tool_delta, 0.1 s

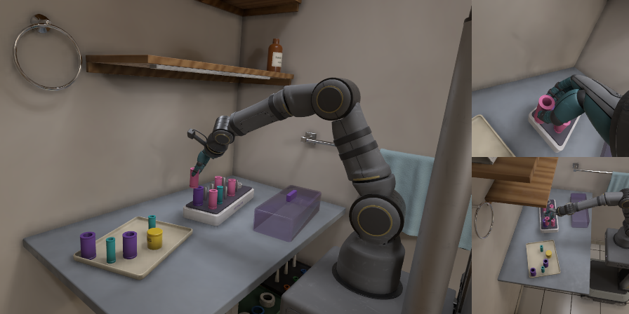R -113 286 972, -48 87 5, 11 0 99, 23, tips 13 21 104, 18 56 105, 4 56 105. Base. Camera 466, 1 23 97, 100 -6 0

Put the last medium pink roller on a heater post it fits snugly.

R490560493496500505485t501510498i499493498m500497499 B500500500
